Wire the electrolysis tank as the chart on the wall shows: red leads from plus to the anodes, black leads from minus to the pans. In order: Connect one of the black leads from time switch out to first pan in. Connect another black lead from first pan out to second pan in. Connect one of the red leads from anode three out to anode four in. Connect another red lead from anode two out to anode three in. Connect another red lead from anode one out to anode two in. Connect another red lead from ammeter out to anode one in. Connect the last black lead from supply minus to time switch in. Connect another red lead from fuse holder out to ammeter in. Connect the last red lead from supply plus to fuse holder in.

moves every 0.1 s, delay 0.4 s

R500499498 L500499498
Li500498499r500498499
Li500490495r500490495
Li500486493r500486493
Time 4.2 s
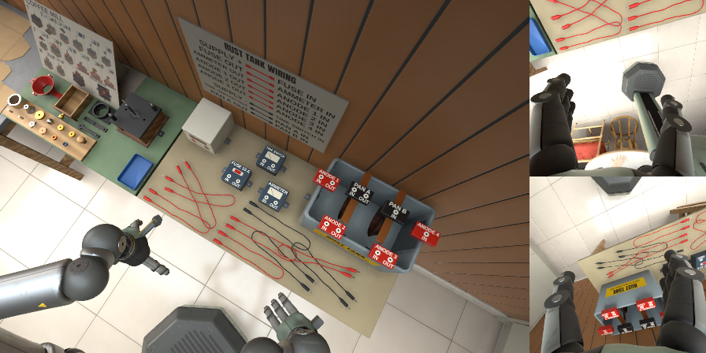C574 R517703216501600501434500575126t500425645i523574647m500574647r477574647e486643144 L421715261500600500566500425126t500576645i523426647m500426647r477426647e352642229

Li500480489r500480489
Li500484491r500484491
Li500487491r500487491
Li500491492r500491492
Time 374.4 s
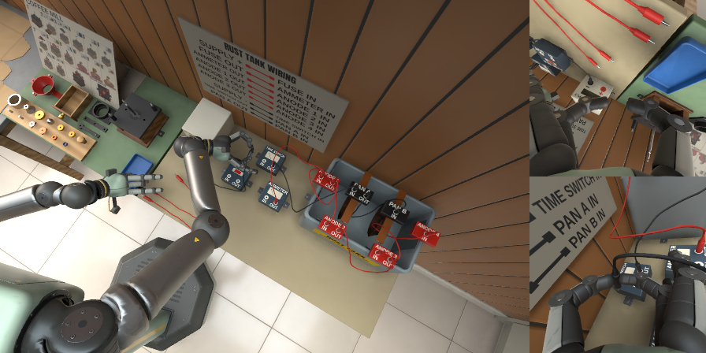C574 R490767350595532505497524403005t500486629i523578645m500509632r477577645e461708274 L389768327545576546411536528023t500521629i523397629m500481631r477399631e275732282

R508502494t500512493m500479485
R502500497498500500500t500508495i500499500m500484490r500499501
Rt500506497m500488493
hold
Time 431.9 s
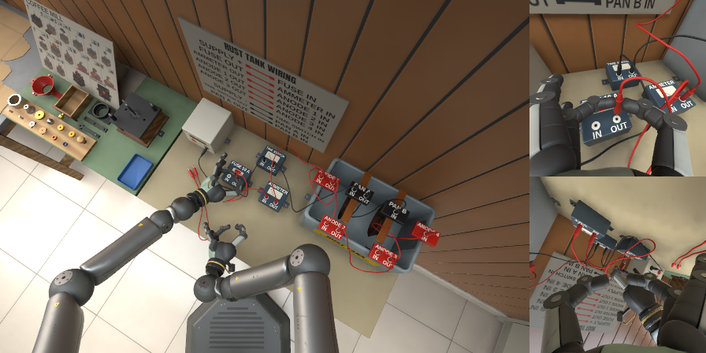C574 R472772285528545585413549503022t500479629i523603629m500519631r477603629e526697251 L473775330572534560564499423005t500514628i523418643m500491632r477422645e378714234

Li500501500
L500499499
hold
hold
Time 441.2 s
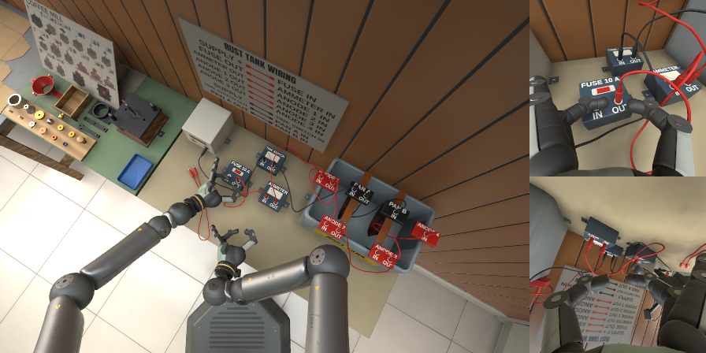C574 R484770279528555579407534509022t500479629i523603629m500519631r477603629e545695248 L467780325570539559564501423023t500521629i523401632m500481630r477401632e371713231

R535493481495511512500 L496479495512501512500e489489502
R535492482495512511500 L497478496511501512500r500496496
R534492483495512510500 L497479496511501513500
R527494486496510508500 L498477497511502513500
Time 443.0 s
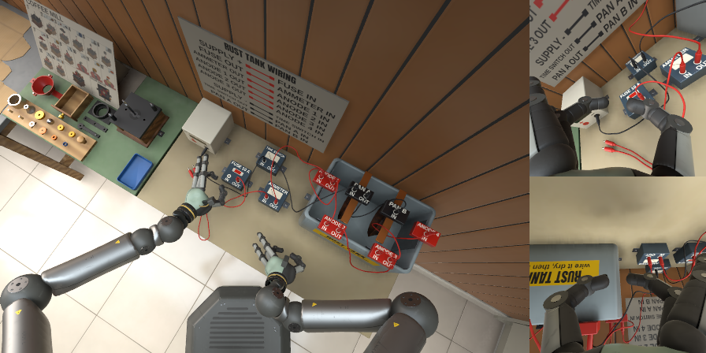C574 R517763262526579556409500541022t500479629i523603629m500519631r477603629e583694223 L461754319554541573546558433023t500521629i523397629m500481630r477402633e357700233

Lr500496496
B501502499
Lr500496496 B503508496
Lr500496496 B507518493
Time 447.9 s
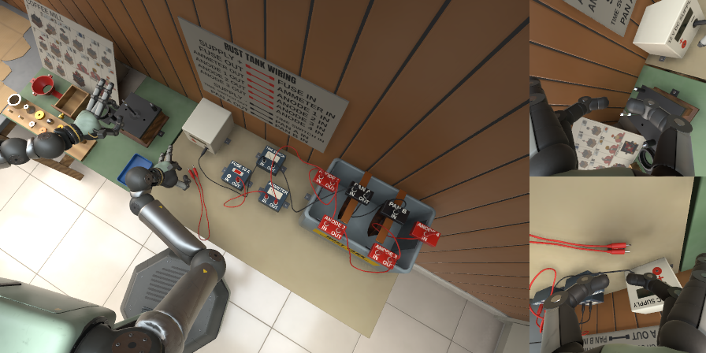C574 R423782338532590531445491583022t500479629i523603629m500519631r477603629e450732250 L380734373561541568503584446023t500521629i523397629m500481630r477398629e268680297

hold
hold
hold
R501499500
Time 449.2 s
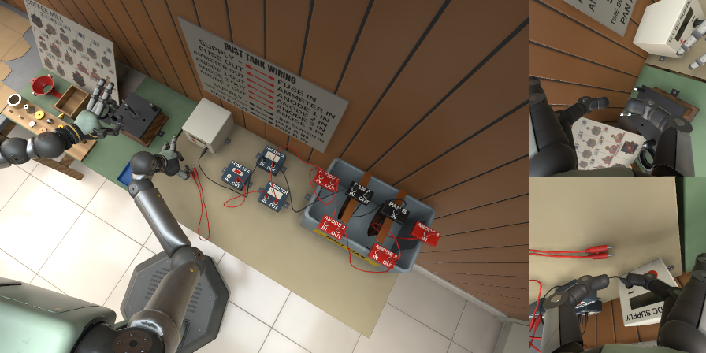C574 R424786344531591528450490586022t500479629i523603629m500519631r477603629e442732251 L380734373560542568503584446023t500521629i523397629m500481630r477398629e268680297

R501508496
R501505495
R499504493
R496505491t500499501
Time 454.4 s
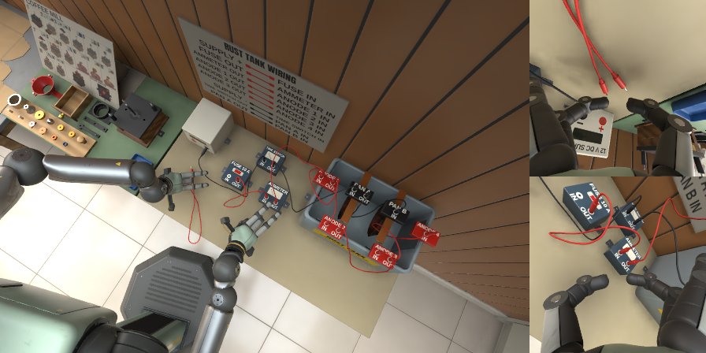C574 R489769289528566570575440527022t500479629i523603629m500519631r477603629e447733162 L419788330509591540400510501023t500521629i523397629m500481630r477398629e343696313

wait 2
L503517504
L507533509e512509492
L505532506e512509492
L502523502
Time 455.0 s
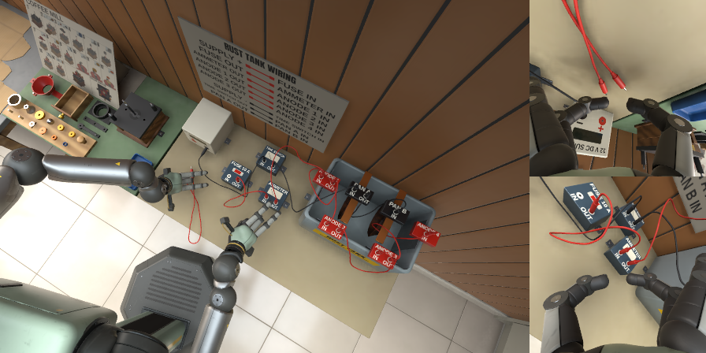C574 R488769289528566570575440527022t500479629i523603629m500519631r477603629e447733162 L419788330509591540400510501023t500521629i523397629m500481630r477398629e342696313

L499514499
L499507499
Lt500498502m500503501
L499506498t500498502m500504500
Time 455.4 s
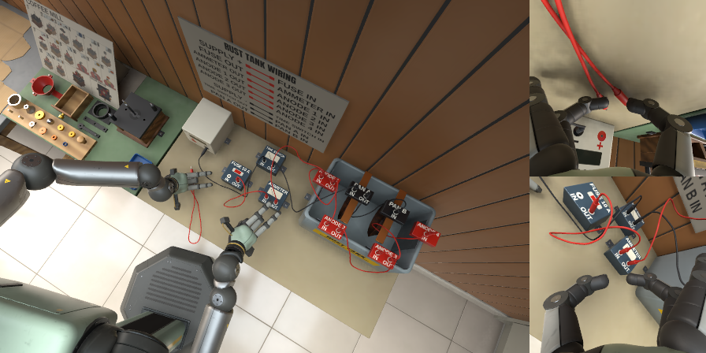C574 R488769289528566570575440527022t500479629i523603629m500519631r477603629e447733162 L421801333509591540400509501023t500521628i523397629m500481630r477398629e347700309

Lt500498503m500505501
Lm500505500
Lm500505501
Lt500498502m500505500
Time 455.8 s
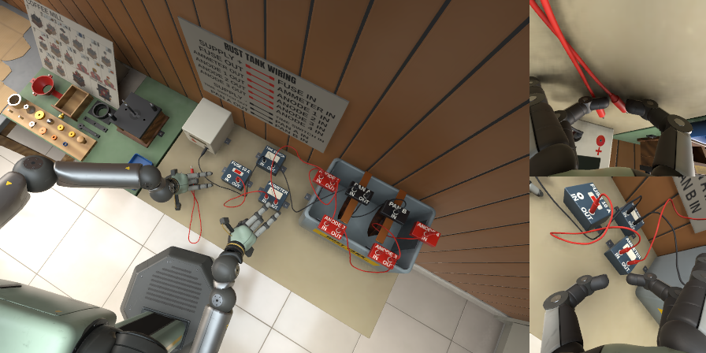C574 R488769289528566570575440527022t500479629i523603629m500519631r477603629e447733162 L421801333509591541400509501019t500519626i523397629m500482630r477398629e347700309

Lm500505500
Lt500498502m500505500
Lt500502502m500500501
Lt500498501i500502502m500507497r500502502
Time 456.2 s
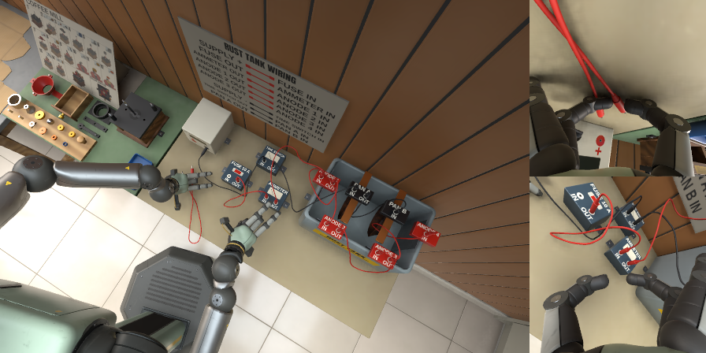C574 R488769289528566570575440527022t500479629i523603629m500519631r477603629e447733162 L421801333509591541400509501013t500517627i523397629m500487631r477398629e347700309

Lt500493498i500505504m500514492r500506505
Lt500489496i500506505m500518488
Li500506505m500517489r500506505
Lt500489496i500506505r500506505
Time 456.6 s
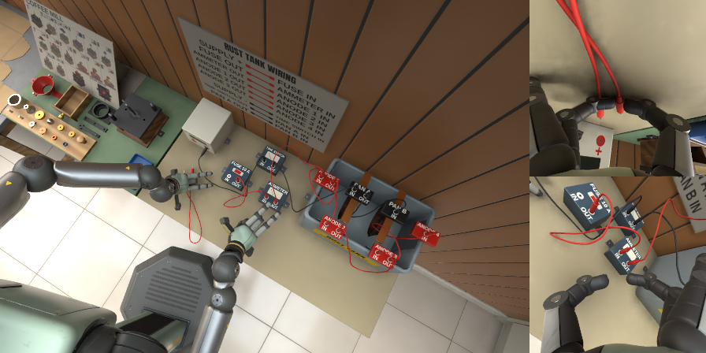C574 R488769289528566570575440527022t500479629i523603629m500519631r477603629e447733162 L421801333509591541400509501009t500517626i523397629m500490630r477398630e347701309

Li500506505r500506505
Lt500488496i500506505m500517489r500507505
Li500506505
Rt500497500m500503500 L500504498
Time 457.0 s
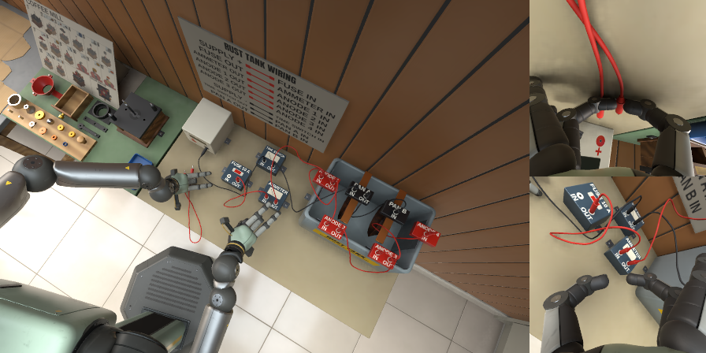C574 R488769289528566570575440527022t500479629i523603629m500519631r477603629e447733162 L421801333509591541400510501006t500516626i523399631m500492629r477404635e346701309

Rm500504500 L500499498i500506505m500518488r500503502
Rt500497500 L500493498
L499484499t500488494i500506505m500519487
L499473499501500500500i500506505m500519487
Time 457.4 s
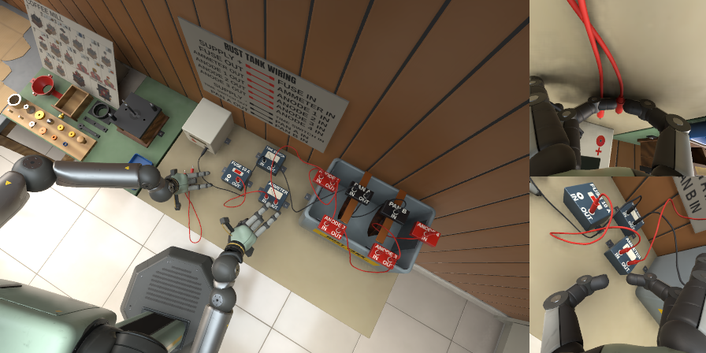C574 R488769289528566570575440527023t500479629i523603629m500519631r477603629e447733162 L421801333510591540401510501006t500516627i523400631m500492630r477411640e346700309

L500458499501500497500t500491496i500507505m500514491e493484510
L501448499502499494500t500494498m500511494e486480513
L502443500503498490500t500493497m500513493e478481514
L503445500503498486500t500491496m500515491e474482512
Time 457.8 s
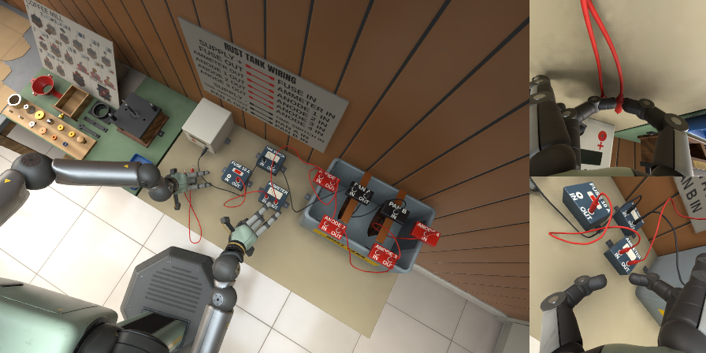C574 R488769289528566570575440527029t500476629i523603629m500523631r477603629e447733162 L421795332510591541401510501006t500515628i523406637m500491631r477413641e345699311

L504444500503498484500t500490494m500516489
L505444499503498484500t500488493m500518487
L505445499502498485500t500487492m500520486
L504453500502498487500
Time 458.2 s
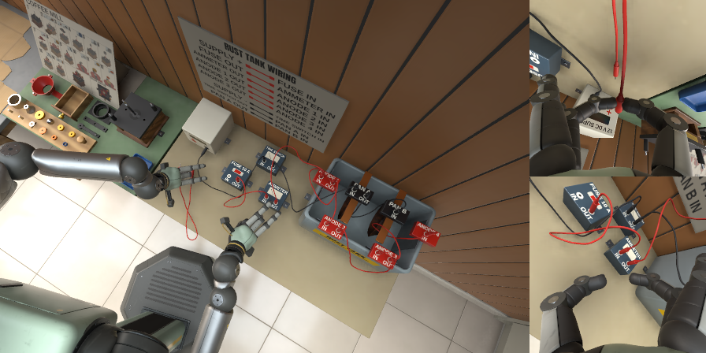C574 R488769289528566570575440527029t500476629i523603629m500523631r477603629e447733162 L423772332522587544403524500006t500515629i523411640m500492631r477413641e336690317

Re516495496 L502473500501499492500
Re532490492
R500500499e537488492 L501499499t500491495m500514491
Re537487494 Lt500494497i500501501m500510494
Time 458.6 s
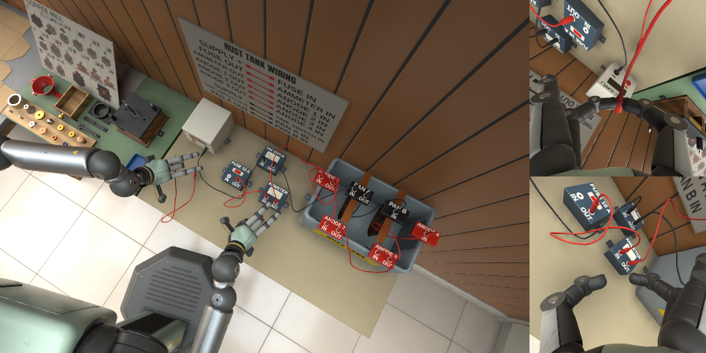C574 R488769289528566570575440527029t500476629i523603629m500523631r477603629e447733162 L425749333539578548411545499005t500515629i523411640m500492631r477413641e325685319

R498500498e537486496
Re537485498 Li500501500
Re537484501
Re536483503
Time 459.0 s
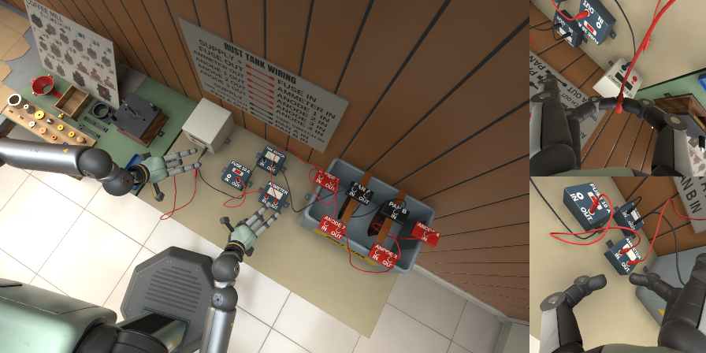C574 R488769290528566570575440527029t500476629i523603629m500523631r477603629e462728159 L426747333540578548412547498005t500515629i523411640m500492631r477413641e324684319

Re534483505 L499498499
R491499498e517492503 L501482499501500495500e492493502
R479497496 L503460500501499488500e483487503
R465495494 L503446500501499484500e477486503
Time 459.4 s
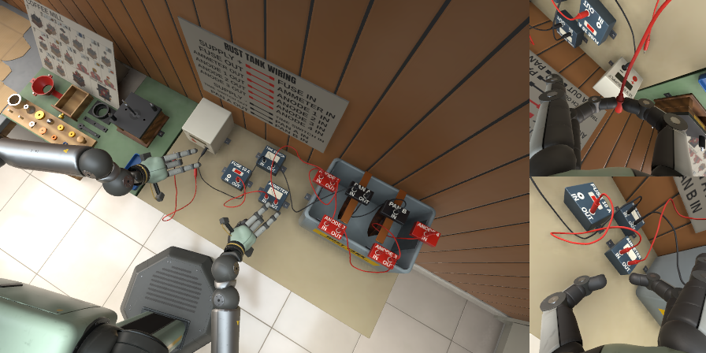C574 R488769289528566570575440527029t500476629i523603629m500523631r477603629e477721159 L425747333540578548412547499005t500515629i523417643m500492631r477413641e324684319

R454493493 L503443499501499483500e478487502
R451494492501501501500 L504444499500500483500i500494496
R454495493502503502500 L505445500500500484500
R461497494505506505500 L505445500500500484500
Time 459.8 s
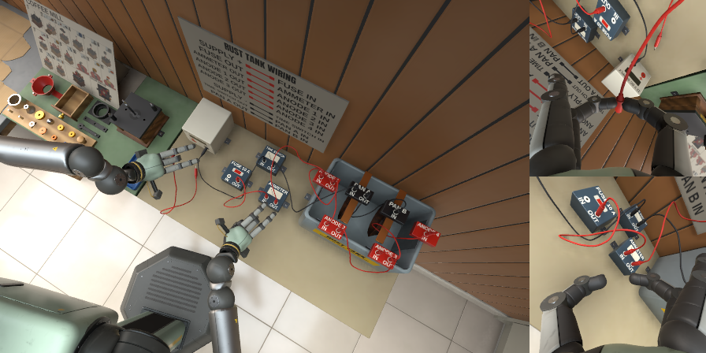C574 R480768288528566570575440527029t500476629i523603629m500523631r477603629e477721159 L427733333550570550419559498006t500515629i523417644m500492631r477413641e319680320

R468497495508508509500 L505446500500500484500e483490499
R472497495510509511500 L505445500500501484500t500493496m500511493e482490499
R474497496510509512500 L505447499499501484500t500494496m500510494e484492498
R473498496509508512500e487497495 L504446499499501484500t500493496
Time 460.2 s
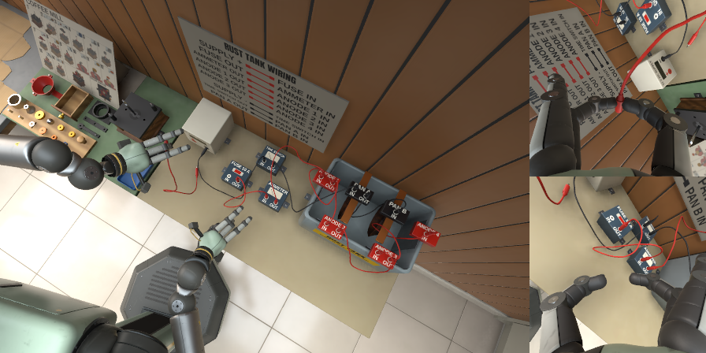C574 R461767285527564571579442522029t500476629i523603629m500523631r477603629e455728157 L429708333566556550436577498006t500515629i523417643m500492631r477413641e311676320

R472498496510508513500e490497495 L504444500499502484500t500494496
R473498496510508513500e486497494 L503446500499503484500
R473498496509508513500e482496494 L503445499498503484500
R473498497509507513500 L502445499498503484500t500493496m500511493
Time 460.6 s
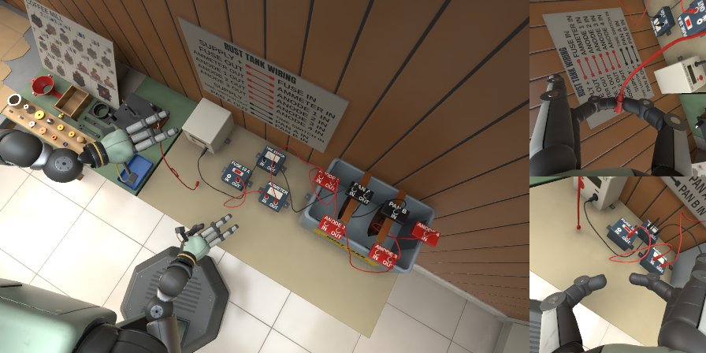C574 R448766284526559576589456504029t500476629i523603629m500523631r477603629e445727154 L432684333578539549456590498006t500515629i523416643m500492631r477413641e304671320

R473499498510507513500 L502446499498503484500m500510494
R472500499510507513500 L501455500499503487500
R473500500509507513500 L501466500499502490500
R479501503508505511500 L500481499499501494500
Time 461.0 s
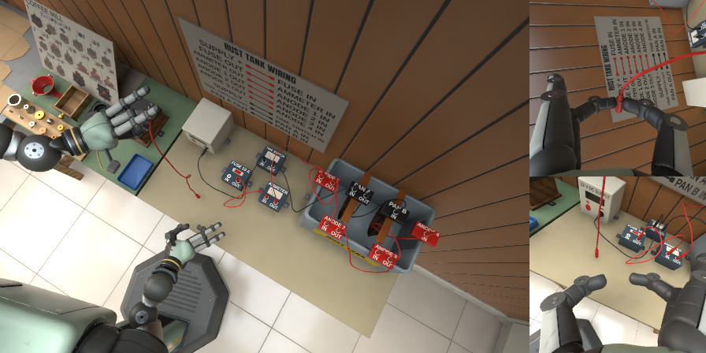C574 R437765283525553581596474488029t500476629i523603629m500523631r477603629e438725151 L433661333587521545477597497006t500515629i523416643m500492631r477413641e300669319

R487503505506503509500
R495502504503502505500
hold
hold
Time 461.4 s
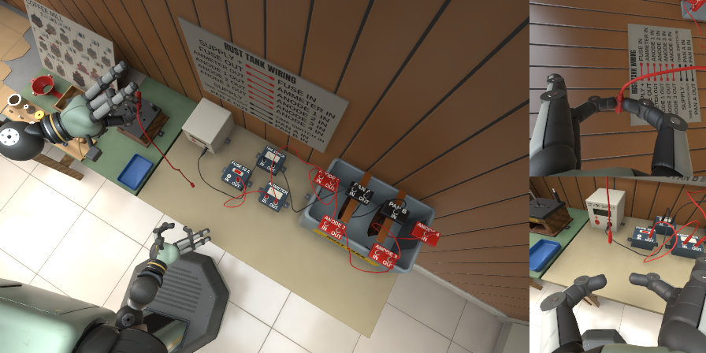C574 R426765283524547585597495476029t500476629i523603629m500523631r477603629e431724150 L433646334590509542492600496006t500515629i523416643m500492631r477413641e300669319

L500499498
hold
R500500499
L501499498
